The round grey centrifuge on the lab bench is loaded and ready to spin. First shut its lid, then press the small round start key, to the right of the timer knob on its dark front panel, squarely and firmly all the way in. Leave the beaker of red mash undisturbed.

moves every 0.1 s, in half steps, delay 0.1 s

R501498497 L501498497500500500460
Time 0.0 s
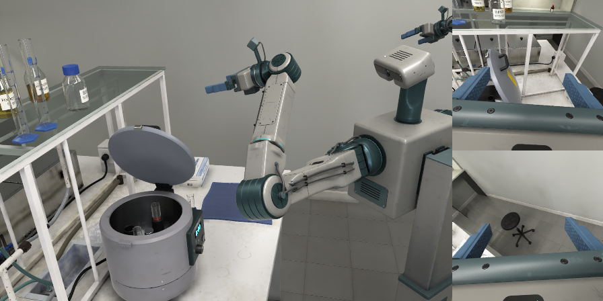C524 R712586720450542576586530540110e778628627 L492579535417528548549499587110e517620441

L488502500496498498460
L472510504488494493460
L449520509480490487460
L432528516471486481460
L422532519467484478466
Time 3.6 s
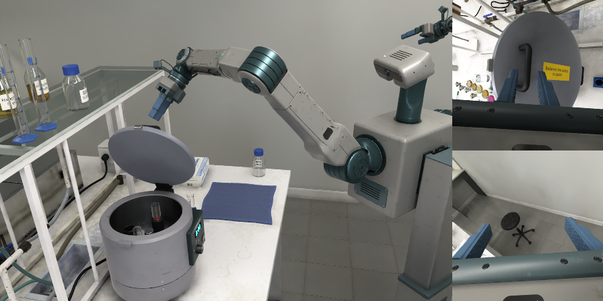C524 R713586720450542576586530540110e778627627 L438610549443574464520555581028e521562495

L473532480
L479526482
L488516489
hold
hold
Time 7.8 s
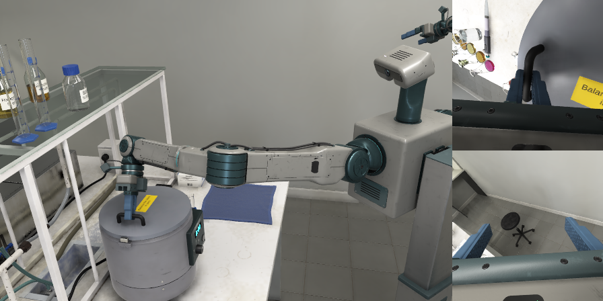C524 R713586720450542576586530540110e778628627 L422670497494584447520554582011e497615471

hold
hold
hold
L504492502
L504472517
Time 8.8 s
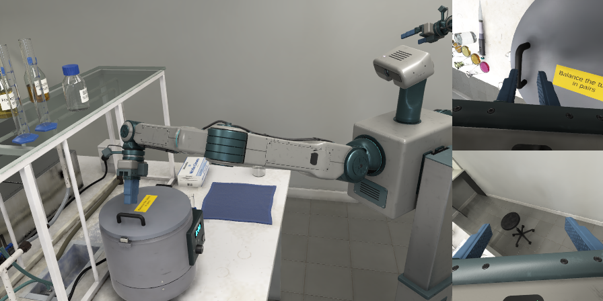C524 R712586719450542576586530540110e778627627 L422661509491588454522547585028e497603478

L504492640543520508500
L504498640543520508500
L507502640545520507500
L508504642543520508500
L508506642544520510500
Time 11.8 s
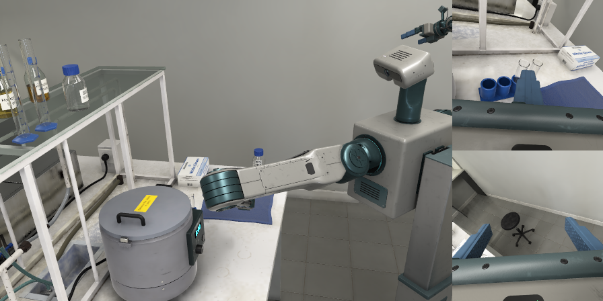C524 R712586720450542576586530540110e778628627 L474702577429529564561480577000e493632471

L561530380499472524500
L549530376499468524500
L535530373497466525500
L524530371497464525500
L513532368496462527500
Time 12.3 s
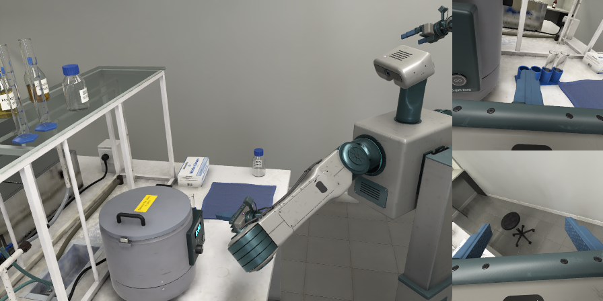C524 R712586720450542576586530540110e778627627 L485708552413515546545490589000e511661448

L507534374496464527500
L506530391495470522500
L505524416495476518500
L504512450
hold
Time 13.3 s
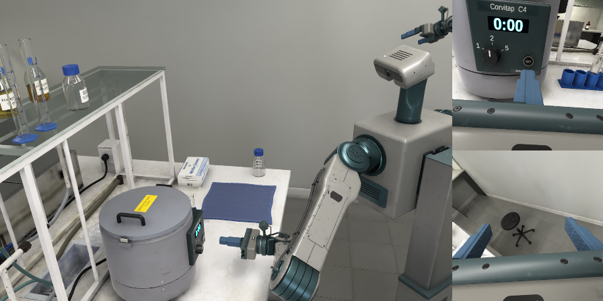C524 R712586720450542576586530540110e778627627 L487715528403500523523500597000e536676434

L459498510
L439498516501500502500
L431500518
L440500515
L454498510
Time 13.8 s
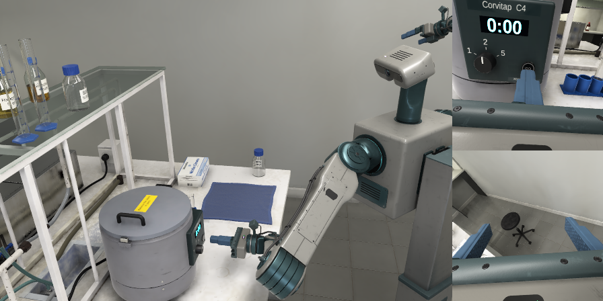C524 R712586720450542576586530540110e778628627 L478715530403500523523500597000e527672438

L467498504
L473496503
L479498501
L484498501
hold
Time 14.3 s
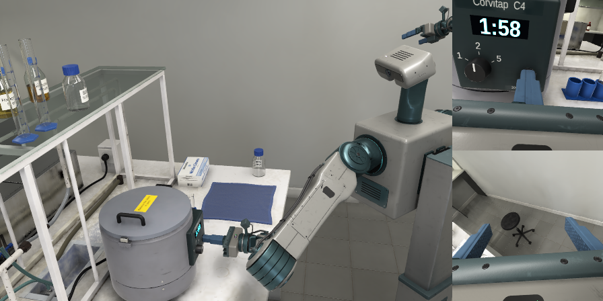C524 R714586719450542576586530540110e778628627 L472715532403500523523500597000e521669441

hold
hold
L509498496
L536496489501500502540
L566490481500500500540
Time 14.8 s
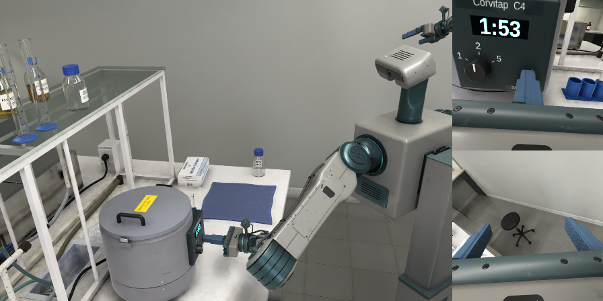C524 R713586720450542576586530540110e778627627 L473715531403500523523500597000e522669441

L589482476500500500540
L600470474500500500540
L600464474501500502540
L581466479501500502540
R499498498 L559474484500498500540
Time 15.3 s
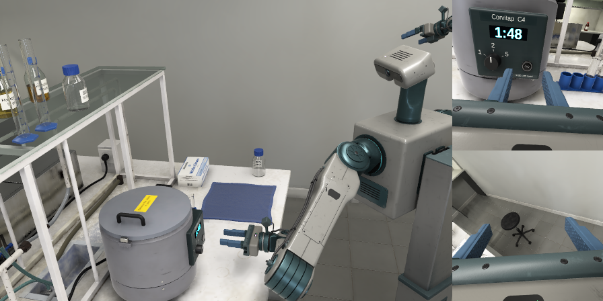C524 R713586719450542576586530540110e778628627 L491711527403500524524500597054e532672434

L530484490500500500540
L511492495500500500526
hold
hold
hold
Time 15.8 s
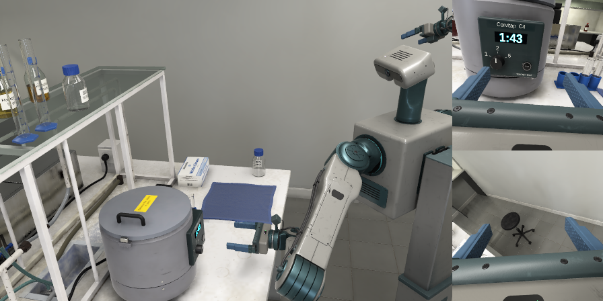C524 R712586720450542576586530540110e778627627 L497708526403500523523500597110e538673431

hold
L502500499
hold
hold
hold
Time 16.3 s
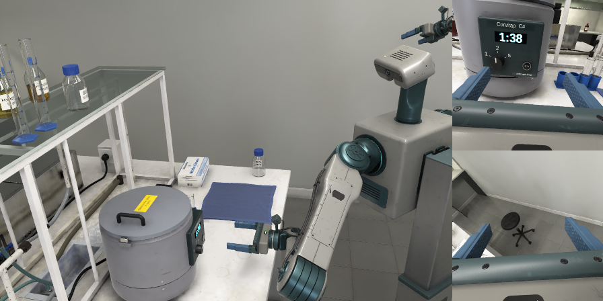C524 R713586720450542576586530540110e778628627 L497708526403500523523500597110e539673430

hold
hold
hold
hold
hold
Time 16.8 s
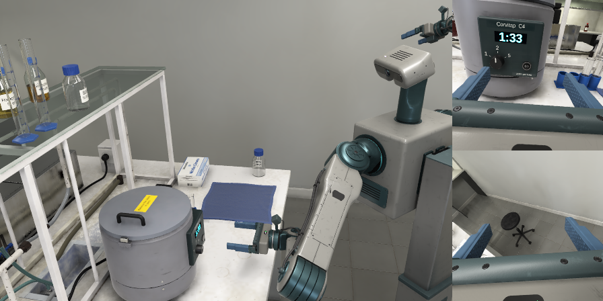C524 R713586720450542576586530540110e778628627 L497708526403500523523500597110e539674430

hold
hold
hold
hold
hold
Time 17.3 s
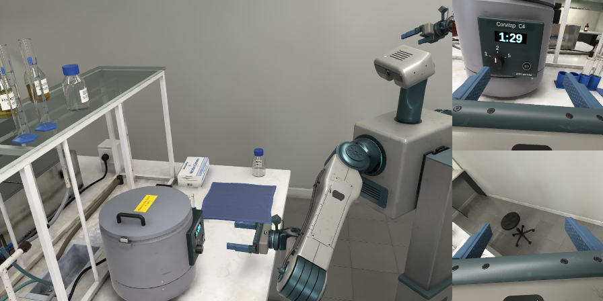C524 R713586720450542576586530540110e778628627 L497708526403500523523500597110e539674430

done
